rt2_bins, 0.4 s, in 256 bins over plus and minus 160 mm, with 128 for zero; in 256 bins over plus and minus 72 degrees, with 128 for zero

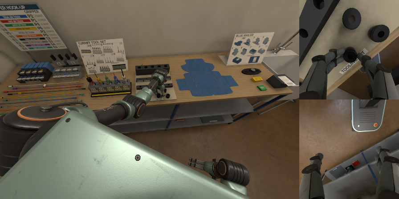R 227 -259 47, 1 0 -100, 1 100 0, 126, tips 0 -75 146, 12 74 147, -12 74 147. L 615 169 38, 0 0 -100, -38 -92 0, 30, tips 0 28 145, 12 -19 147, -12 -20 147. Base. Head 24 57. Camera 117 29 737, 50 23 -84, 41 -91 0

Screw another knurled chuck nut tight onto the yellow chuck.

0 128 128 128 128 128 128 0 128 128 128 128 128 128 128 128 128 128 128 134 128 128 128 230 128 120 125 128 134 126 128 134 126 128 128 128 128 128
